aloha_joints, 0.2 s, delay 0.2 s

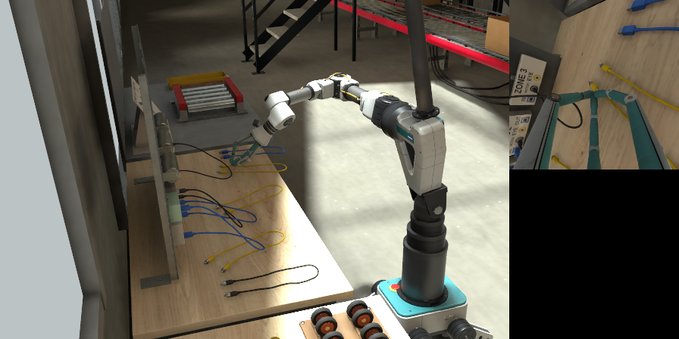R joints 112 89 -100 116 -126 58 53, 633 -473 50, 72 -20 -67, -64 19 -74, 0, tips 0 -6 200, 5 3 200, -5 3 200. Torso joints 210. Base. Camera 963 1562 986, -18 -88 -43, -97 23 -7
[1.960, 1.556, -1.747, 2.017, -2.194, 1.006, 0.924, 0.00, 0.000, -0.006, 0.200, 0.005, 0.003, 0.200, -0.005, 0.003, 0.200, 0.210, 0.000, 0.000, 0.000]

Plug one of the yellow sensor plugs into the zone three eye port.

[1.942, 1.522, -1.754, 1.967, -2.199, 0.976, 0.925, 0.00, 0.000, 0.000, 0.198, -0.002, -0.002, 0.197, 0.002, -0.001, 0.197, 0.210, 0.000, 0.000, 0.000]
